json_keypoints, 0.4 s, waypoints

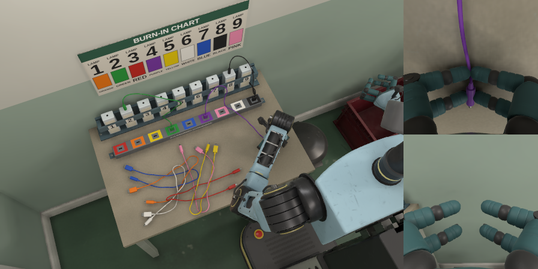R 418 -364 976, 100 0 -8, 0 -100 0, 22, tips 19 -19 109, 19 19 109, -19 19 109, -19 -20 109. L 370 34 791, 0 0 -100, 31 -95 0, 0, tips 19 7 108, 19 -8 108, -19 -11 107, -19 11 107. Base. Camera -43 478 2125, 39 -14 -91, -37 -93 -1
{"right": {"points": [298.5, -364.1, 985.9, 418.1, -342.7, 976.1, 418.2, -385.1, 976.3], "thumb": [18.6, -19.1, 109.1], "index": [18.6, 19.5, 108.8], "middle": [-18.6, 19.3, 108.8], "ring": [-18.6, -19.6, 108.8]}, "left": {"points": [369.0, 33.8, 910.7, 372.7, 24.2, 790.7, 366.4, 43.2, 790.7], "thumb": [18.6, 7.0, 107.7], "index": [18.6, -8.1, 107.6], "middle": [-18.6, -11.3, 107.2], "ring": [-18.6, 10.9, 107.3]}, "base": [0.0, 0.0, 0.000]}

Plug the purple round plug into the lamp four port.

{"right": {"points": [299.3, -364.0, 985.8, 418.8, -342.4, 975.9, 418.9, -385.3, 976.2], "thumb": [18.6, -19.2, 109.5], "index": [18.6, 20.1, 108.7], "middle": [-18.6, 19.2, 108.9], "ring": [-18.6, -20.0, 108.9]}, "left": {"points": [369.5, 34.9, 928.3, 372.7, 25.3, 808.3, 366.3, 44.8, 808.4], "thumb": [18.6, 2.5, 105.3], "index": [18.6, -0.3, 102.9], "middle": [-18.6, -3.9, 103.0], "ring": [-18.6, 3.5, 103.1]}}
